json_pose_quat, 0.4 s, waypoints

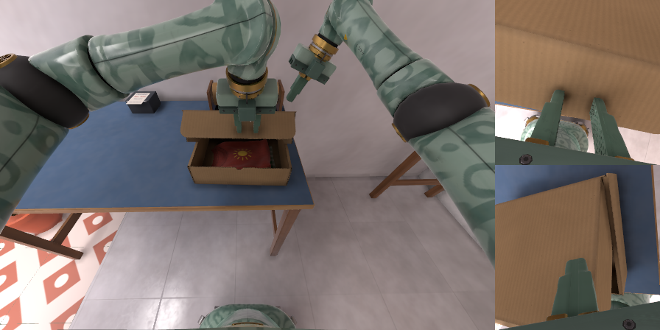R 669 -133 1048, 1 40 -92, -1 -92 -40, 0. L 517 0 1045, 30 -1 -95, -1 -100 0, 30. Base. Head 0 49. Camera 178 0 1290, 66 0 -75, 0 -100 0
{"right": {"position": [0.669, -0.133, 1.048], "rotation": [0.202, -0.979, 0.006, -0.005], "gripper": 0.000}, "left": {"position": [0.517, 0.000, 1.045], "rotation": [0.003, 0.988, -0.005, 0.152], "gripper": 0.030}, "base": [0.000, 0.000, 0.000], "head": [0.001, 0.851]}

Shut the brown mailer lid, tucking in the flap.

{"left": {"position": [0.511, 0.001, 1.043]}, "base": [0.005, 0.000, 0.000]}
